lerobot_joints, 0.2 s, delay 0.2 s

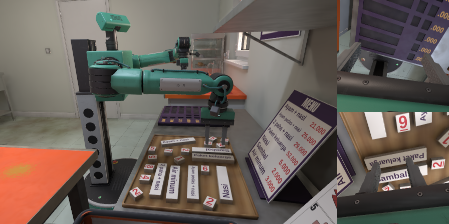R joints 98 76 -101 79 92 -87 104, 556 -638 105, -1 0 -100, -98 19 1, 46. L joints 97 12 -77 98 -81 103 -92, 498 -49 253, 0 0 -100, 0 -100 0, 110. Torso joints 566. Base. Camera 376 -1247 424, 2 95 -32, 100 -2 -2
{"right_j1.pos": 97.6, "right_j2.pos": 76.3, "right_j3.pos": -101.0, "right_j4.pos": 79.4, "right_j5.pos": 92.4, "right_j6.pos": -87.0, "right_j7.pos": 103.9, "right_grip.pos": 42, "left_j1.pos": 96.8, "left_j2.pos": 11.7, "left_j3.pos": -77.2, "left_j4.pos": 98.0, "left_j5.pos": -81.3, "left_j6.pos": 103.0, "left_j7.pos": -92.0, "left_grip.pos": 100, "t1.pos": 565.7, "forward.pos": 0.0, "left.pos": 0.0, "turn_left.pos": 0.0}

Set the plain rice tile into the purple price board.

{"right_j1.pos": 93.8, "right_j2.pos": 74.1, "right_j3.pos": -101.5, "right_j4.pos": 61.6, "right_j5.pos": 94.2, "right_j6.pos": -83.7, "right_j7.pos": 88.3, "right_grip.pos": 42, "left_j1.pos": 96.7, "left_j2.pos": 11.7, "left_j3.pos": -77.2, "left_j4.pos": 98.1, "left_j5.pos": -81.4, "left_j6.pos": 102.9, "left_j7.pos": -92.0, "left_grip.pos": 100, "t1.pos": 567.0, "forward.pos": 0.0, "left.pos": -0.1, "turn_left.pos": 0.0}
